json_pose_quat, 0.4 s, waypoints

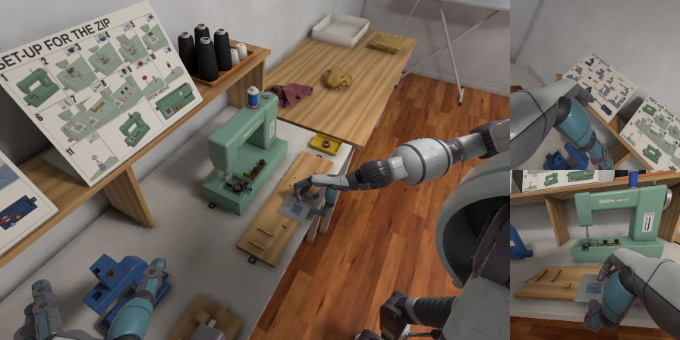R 479 17 38, 5 62 -78, 98 11 15, 29, tips 24 24 133, 25 92 135, 9 55 93. L 420 598 455, 87 -37 -32, -42 -90 -9, 119, tips 21 13 152, 30 -130 154, 6 -130 154. Base. Camera 160 566 850, 50 -48 -72, -68 -73 1
{"right": {"position": [0.479, 0.017, 0.038], "rotation": [0.192, -0.610, -0.721, -0.268], "gripper": 0.029, "thumb": [0.024, 0.024, 0.133], "index": [0.025, 0.092, 0.135], "middle": [0.009, 0.055, 0.093]}, "left": {"position": [0.420, 0.598, 0.455], "rotation": [0.088, 0.788, -0.200, 0.575], "gripper": 0.119, "thumb": [0.021, 0.013, 0.152], "index": [0.030, -0.130, 0.154], "middle": [0.006, -0.130, 0.154]}, "base": [0.000, 0.000, 0.000]}

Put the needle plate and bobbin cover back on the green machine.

{"right": {"position": [0.483, 0.032, 0.017], "rotation": [0.195, -0.614, -0.716, -0.269], "middle": [0.009, 0.054, 0.093]}}
